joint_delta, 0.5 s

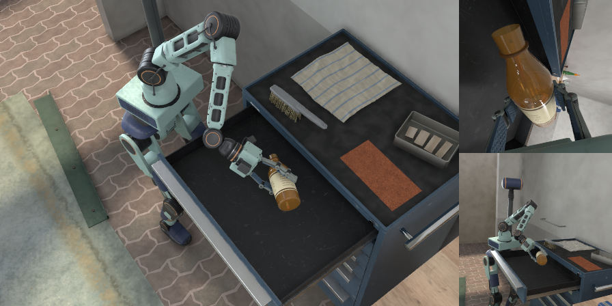R joints -29 47 -60 121 134 65 -60, 661 -87 1068, 88 18 -44, 32 48 82, 69. Torso joints 403. Camera 1181 -871 2607, -40 42 -82, 79 61 -7

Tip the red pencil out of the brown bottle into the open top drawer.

R466539482517576550336494
